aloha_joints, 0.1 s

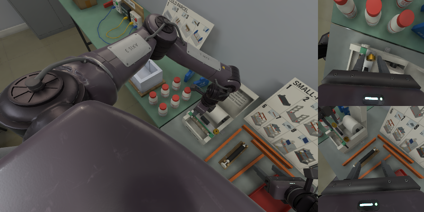R joints 73 83 -117 124 -11 -14 -111, 417 -219 175, 49 42 -76, 64 -77 0, 61. L joints 80 15 -115 72 -70 -7 61, 498 126 96, 0 18 -98, 100 2 0, 38. Torso joints 874. Base. Camera 105 42 767, 36 33 -87, 67 -75 0
[1.397, 0.265, -2.003, 1.263, -1.220, -0.115, 1.060, 0.35, 1.282, 1.449, -2.037, 2.165, -0.200, -0.246, -1.936, 0.56, 0.874, 0.000, 0.000, 0.000]

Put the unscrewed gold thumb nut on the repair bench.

[1.396, 0.271, -2.003, 1.273, -1.211, -0.121, 1.055, 0.00, 1.282, 1.448, -2.037, 2.165, -0.200, -0.246, -1.936, 0.56, 0.874, 0.000, 0.000, 0.000]
